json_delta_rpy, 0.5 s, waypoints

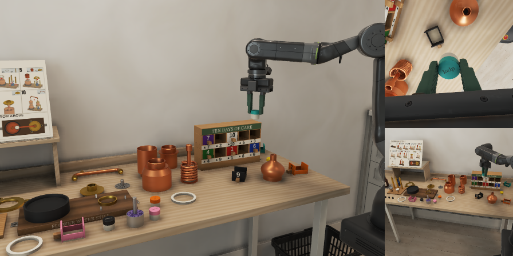R 437 312 279, -1 1 -100, -84 -55 0, 33. Base. Camera -600 1034 506, 89 -40 -23, -41 -91 0

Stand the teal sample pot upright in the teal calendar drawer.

{"arm": {"position": {"x": 131.7, "y": -153.6, "z": -8.3}, "rotation": {"roll": -0.5, "pitch": -0.4, "yaw": -25.3}, "grip": 0.25}, "base": {"forward": 0.0, "left": -0.2, "turn_left": 0.0}}
